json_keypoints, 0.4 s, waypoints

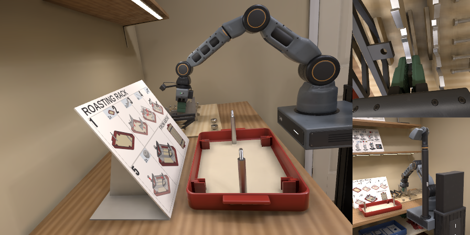R 624 -50 88, 21 1 -98, 1 -100 0, 8. Base. Camera 486 909 332, 17 -95 -28, -98 -13 -14
{"arm": {"points": [599.5, -51.1, 205.8, 624.2, -36.5, 88.4, 624.3, -64.4, 88.3]}, "base": [0.0, 0.0, 0.000]}

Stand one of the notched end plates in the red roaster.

{"arm": {"points": [573.5, -10.8, 284.2, 598.5, -0.1, 166.9, 598.7, -20.2, 166.8]}}
